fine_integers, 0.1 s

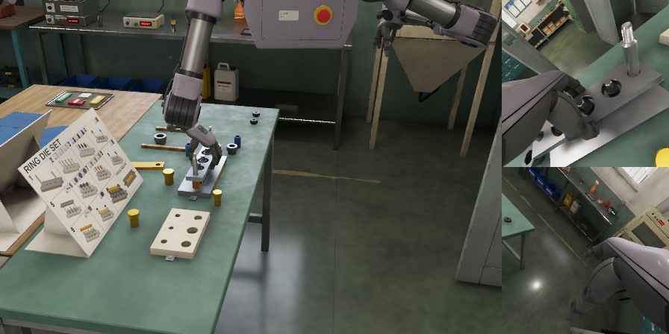R 449 -425 376, 0 0 -100, 100 0 0, 96, tips 15 -12 123, 26 105 124, 5 106 125, -16 106 122, -40 102 103. L 174 263 57, -3 4 -100, 29 96 3, 53, tips 15 -12 124, 24 -81 125, 5 -79 125, -14 -81 122, -35 -82 109. Base. Camera -1330 258 869, 87 -9 -48, -10 -100 2
44917,-42494,37617,-22209,-22216,6,9600,1502,-1205,12306,2592,10543,12444,500,10634,12532,-1610,10619,12174,-3972,10202,10318,17450,26302,5656,-4578,-30744,-608,5319,1522,-1169,12441,2360,-8125,12542,500,-7850,12522,-1384,-8121,12188,-3540,-8194,10865,0,0,0

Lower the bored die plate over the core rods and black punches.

44924,-42486,37648,-22209,-22218,6,9600,1499,-1201,12307,2592,10539,12445,500,10631,12533,-1610,10615,12175,-3972,10200,10320,17448,26302,7157,-4570,-30733,-605,6915,1522,-369,12441,2460,-9125,12542,500,-8850,12522,-1484,-9121,12188,-3640,-8694,10965,3,5,0
